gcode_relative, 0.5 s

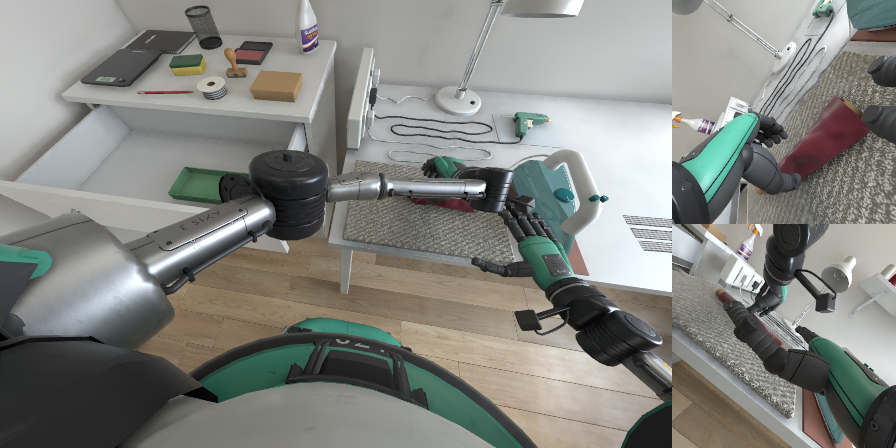R 382 -312 49, 47 10 -88, 86 18 48, 94, tips 118 39 41, 26 144 97, 4 153 102, -18 145 97, -40 123 85. L 535 -170 57, 18 26 -95, -98 10 -16, 58, tips 15 -10 125, 21 -83 125, 4 -83 125, -12 -83 122, -28 -85 109. Base. Camera 126 12 534, 48 10 -87, 17 -99 -2

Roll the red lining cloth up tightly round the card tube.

T1 G91 G1 X0.0 Y0.0 Z0.0 A0.0 B0.0 C0.0 S93.9
T2 G91 G1 X-2.3 Y5.2 Z34.6 A-2.4 B0.9 C-0.1 S57.6
